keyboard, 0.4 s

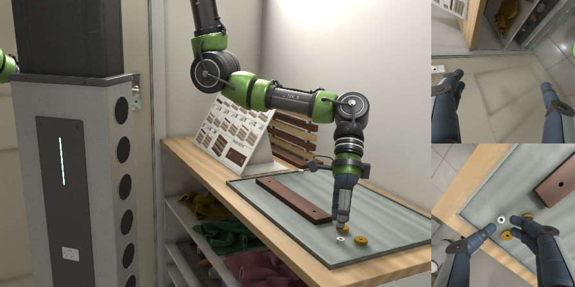R 284 407 825, -1 100 1, 27 0 96, 22, tips 0 -20 145, 12 19 146, -12 19 146. L -411 409 1338, 34 64 69, -29 77 -57, 126, tips 0 75 145, 12 -74 147, -12 -74 147. Base. Camera 475, 0 28 96, 100 -2 0

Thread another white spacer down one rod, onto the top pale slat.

R> d1 f3 s6
